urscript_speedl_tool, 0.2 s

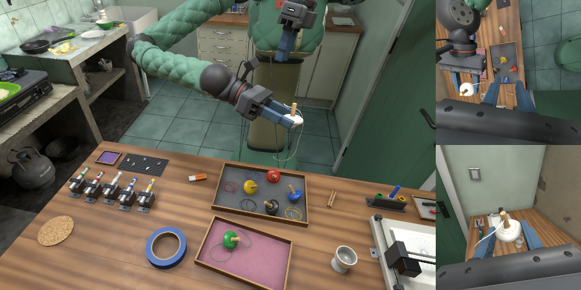R 167 342 472, 83 21 -52, -47 -25 -85, 48. L 169 260 644, -22 96 -15, 53 25 81, 30. Camera 692, -1 67 75, 100 1 0

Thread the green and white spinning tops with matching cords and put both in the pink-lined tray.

speedl(in_tool([-0.062, 0.044, 0.027, -0.14, -0.40, 0.37]), a=5) # right
rq_move(166) # right
speedl(in_tool([0.003, 0.005, -0.093, 0.00, 0.00, 0.00]), a=5) # left
rq_move(185) # left
